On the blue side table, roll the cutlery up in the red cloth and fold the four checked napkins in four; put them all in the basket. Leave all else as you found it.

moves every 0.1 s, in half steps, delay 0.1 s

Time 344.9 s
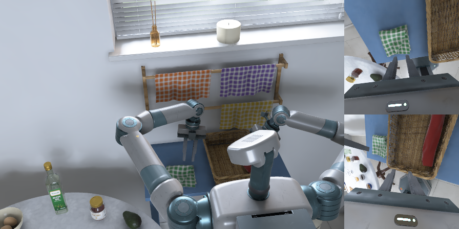C535 R580798578450586496586550508045e692759553 L514805586487597480599513499030e454730549

hold
hold
L490514501503498497496
L478532504507496496487
L464554506512494492500
L456568508516492491493
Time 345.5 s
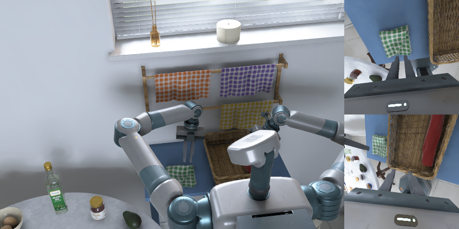C535 R580798578450586496586550508045e692758553 L511809587489598483599511501017e451732547

L456574508518492489500
L463572508520490488490
L471566506520492488500e449536466
L480560503520492488500
L488554501514494492500
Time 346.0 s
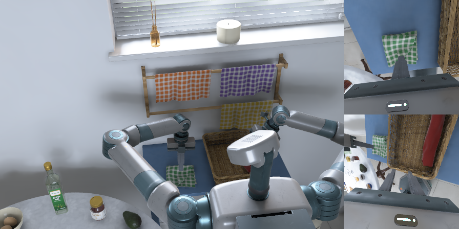C535 R580798578450586496586550508045e692759553 L504823589497600495600503507000e441740542

L494548500
L498544499
L499538496502498499500
L501528498
L501518498
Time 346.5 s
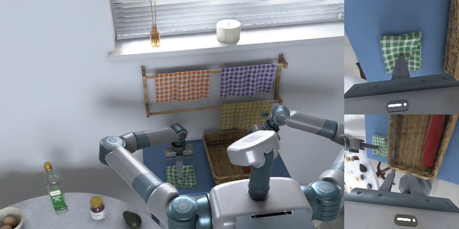C535 R580798578450586496586550508045e692759553 L503834589500600500599500510000e437746539

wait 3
L499498498
hold
hold
L506498492
L513498488
L518498483500502500500
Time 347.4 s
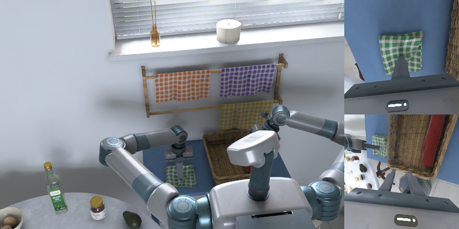C535 R580798578450586496586550508045e692759553 L503835589500600500599500510000e437747539

L520498482
L520500482
L520500482
L520498482
L520498482
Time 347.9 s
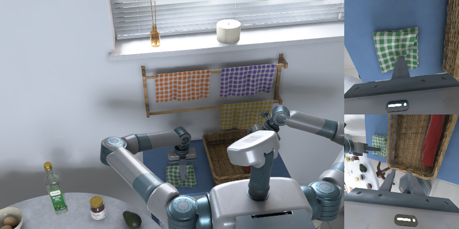C535 R580798578450586496586550508045e692759553 L507835586500600500600500510000e438747540

L520498482
L520498482
L520498482
L520498482
L520498482
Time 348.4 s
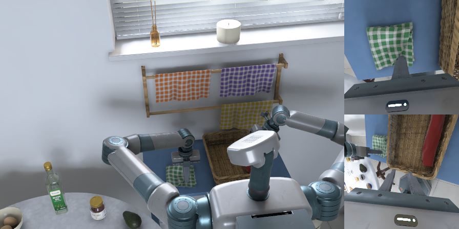C535 R580798578450586496586550508045e692759553 L511835582500600500600500510000e439747541

L520498482
L518498483
L518498483e513496509
L520498482
L521496480
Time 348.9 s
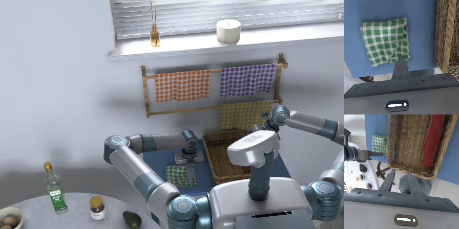C535 R580798578450586496586550508045e692759553 L515835579500600500600500510000e441747542

L523496479
L525496477
L525496479
L525496479
L520496480
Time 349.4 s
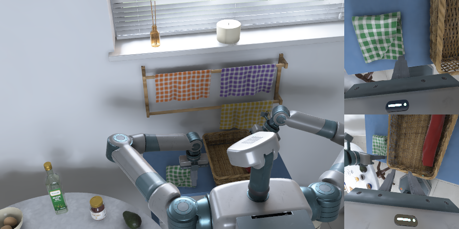C535 R580798578450586496586550508045e692759554 L521835574500600500600500510000e444747545

L516494481
L508482485
L503468489
L499452490
L498440492500500500510
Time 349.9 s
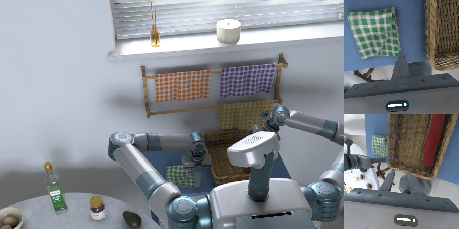C535 R580798578450586496586550508045e692759554 L523832571500600500600500510000e445744545

L494434493500500500508
L489434497500500500518e489460489
L480438501e483462484
L466440505500500500523e475466478
R499500498 L451442509e464474468
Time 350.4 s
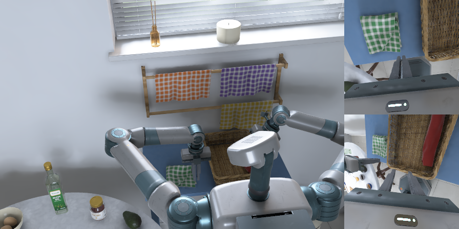C535 R580798578450586496586550508045e692759553 L521819571500600500600500510006e442736542

L437440513500500500534e456476460
L424440518e455474454
L420444519
L442460514
L468478504
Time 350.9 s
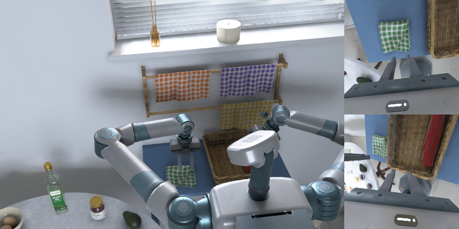C535 R580798578450586496586550508045e692759553 L509808574500600500600500510040e434732534

hold
hold
hold
hold
hold
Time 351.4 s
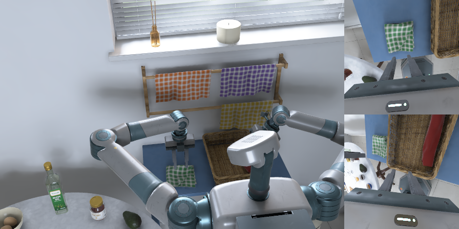C535 R580798578450586496586550508045e692759553 L505805575500600500600500510040e432731532

hold
hold
hold
L502498499
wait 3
L498506507500508500500
L496514516500518500496
L491524529500530500500
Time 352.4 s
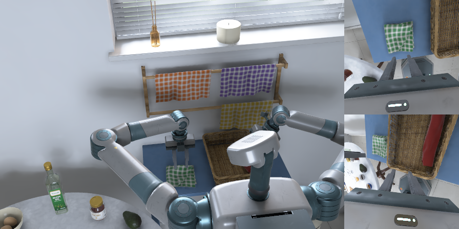C535 R580798578450586496586550508045e692759553 L505806576500600500600500506036e432732533

L490532538500538500497
L486536541500542500500
L488538539500544500497
L489540536500546500500
L490540534502546499497
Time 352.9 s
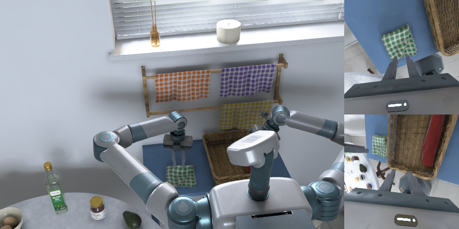C535 R580798578450586496586550508045e692759553 L502814585500600499597500476030e434737535

L491542529502546499500e509522512
L490542525502544499500
L493544521501544502500
L494544516501544502497
L495544512500536500500
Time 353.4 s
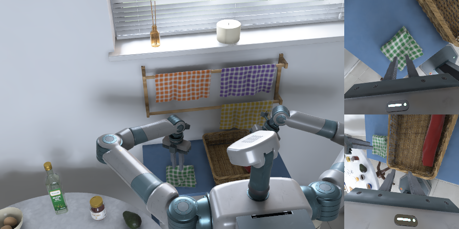C535 R580798578450586496586550508045e692759553 L501823590500600499584500446024e436742538

L496544509502526499500
L498546507
L497546505
L499540502
L500530500
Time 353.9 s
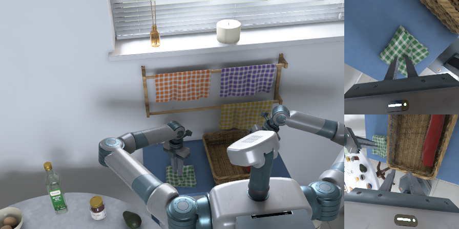C535 R580798578450586496586550508045e692759553 L500833592500600500577500436024e436748539

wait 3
L499498498
hold
hold
L499500498
L499504498
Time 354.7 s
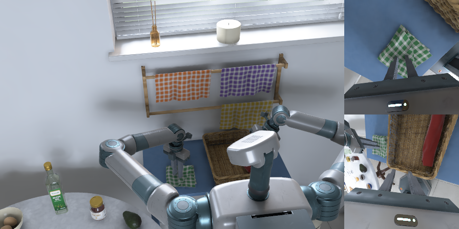C535 R580798578450586496586550508045e692759553 L500835592500600500577500437024e436749539

L498504499
hold
L499498498
hold
L501498498
L499500498
L501502498500502500507
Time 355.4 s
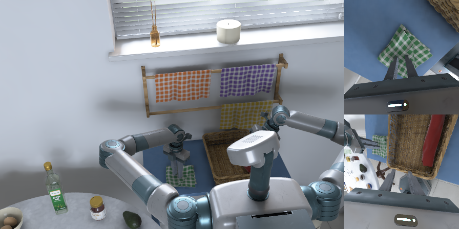C535 R580798578450586496586550508045e692759553 L500836592500600500577500437024e436750539

L503500495
L507500494500500500507
L508498492
L510498491500500500507
L510498491
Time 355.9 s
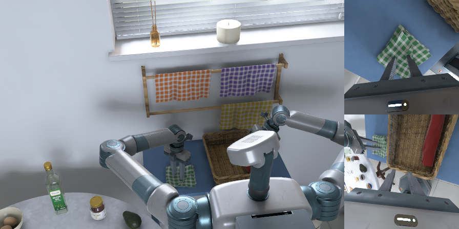C535 R580798578450586496586550508045e692759553 L501836591500600500577500436045e437750539

L508498492500500500508
L508498492
L508498492500500500507
L508498492
L508498492500500500507
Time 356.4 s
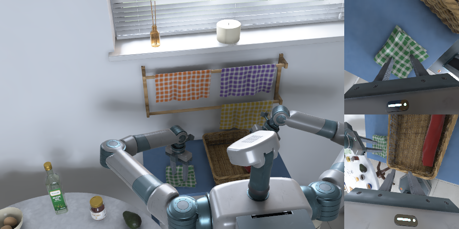C535 R580798578450586496586550508045e692759553 L503836590500600500577500436060e437750539

L508498490
L508498490500500500508
L508498492
L508498492500500500507
L508498492
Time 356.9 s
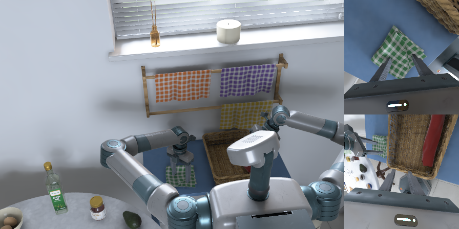C535 R580798578450586496586550508045e692759553 L504836589500600500577500436082e437750539

L508498492500500500508
L508498492
L510498491500500500507
L510498491
L508498492500500500507
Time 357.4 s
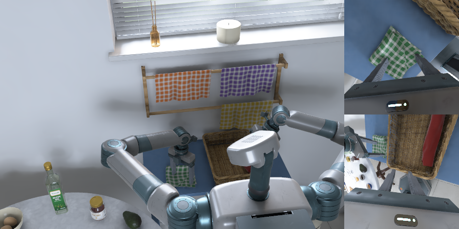C535 R580798578450586496586550508045e692759553 L506836587500600500577500436097e438750540

L508498492
L508498492502500499508
L508498492
L506498492
hold
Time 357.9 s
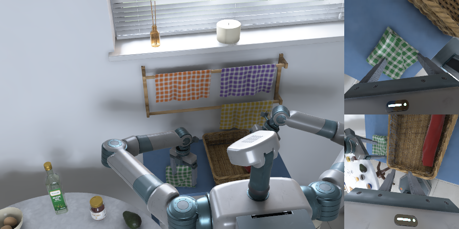C535 R580798578450586496586550508045e692759553 L508836586500600500577500436112e438750540

hold
L501500498
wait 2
L499488498498500501495
L498478501498500501490
L496472501
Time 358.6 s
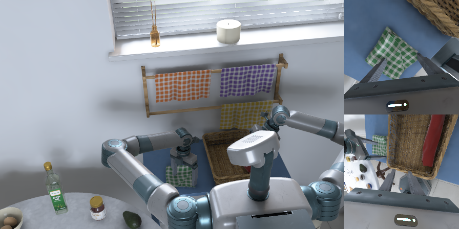C535 R580798578450586496586550508045e692759553 L508835585500600499577500436102e438750540

L493476504500500500476
L488484508
L479492516500500500473
L471496522
L466496526500500500473
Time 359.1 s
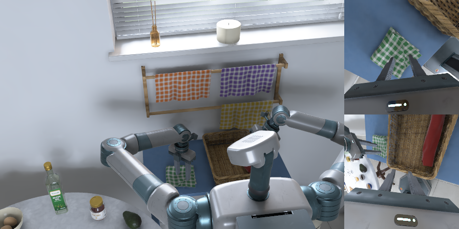C535 R580798578450586496586550508045e692759553 L505832588500600499577500436051e437749540

L467496523
L472498520
L482504511
L493512504
L498522501
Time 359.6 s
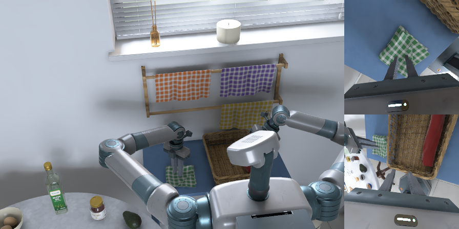C535 R580798578450586496586550508045e692759553 L500832592500600499577499436024e436749538

L500528500
L500522500
hold
hold
hold
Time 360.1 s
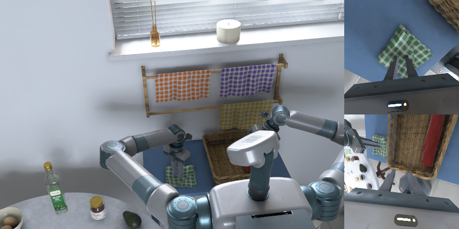C535 R580798578450586496586550508045e692759553 L500837592500600499577500436024e436751539

hold
L501500498502498499500
L501502496
hold
hold
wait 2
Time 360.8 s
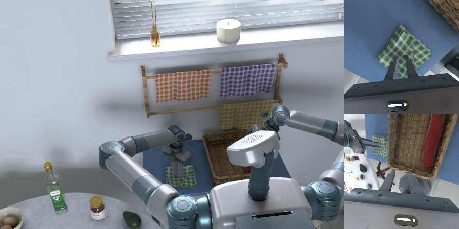C535 R580798578450586496586550508045e692759553 L500837592500600500578500437024e436752538

L499502498
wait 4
L501502498500500500507
L505502495
L506500492500502500507
L508500492
L508502492500502500507
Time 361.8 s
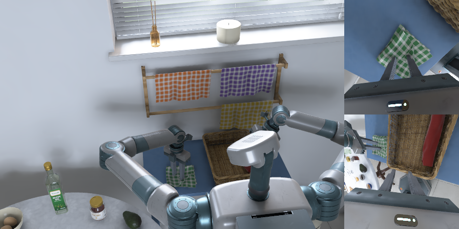C535 R580798578450586496586550508045e692759553 L501837592500600500577500437037e436752538

L508502492
L508500492500500500508
L508500492
L508500492501500502507
L508500492
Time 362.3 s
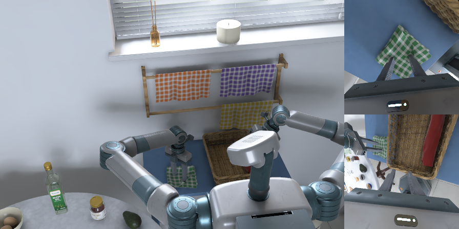C535 R580798578450586496586550508045e692759553 L502837590500600500577500436058e436752539

L508500492500500500507
L508502492
L509502489500500500507
L508502490
L508502492
